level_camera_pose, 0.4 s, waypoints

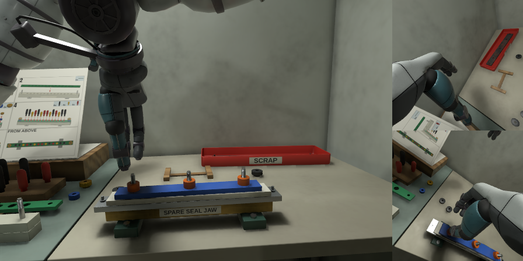R -129 112 411, 1 100 0, -5 0 100, 38, tips 22 29 153, 33 87 154, 9 87 154. L -216 -71 659, 0 100 0, -53 0 -85, 119, tips 21 14 152, 30 -130 154, 6 -130 154. Base. Camera 242, -1 17 98, 100 3 0
R468528353501600500495500600038t500500500i500500500m500500500 L446482415500600500447500415119t500500500i500500500m500500500 B500500500

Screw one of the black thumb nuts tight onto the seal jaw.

R459530372501600500495500600038i500499500m500501499
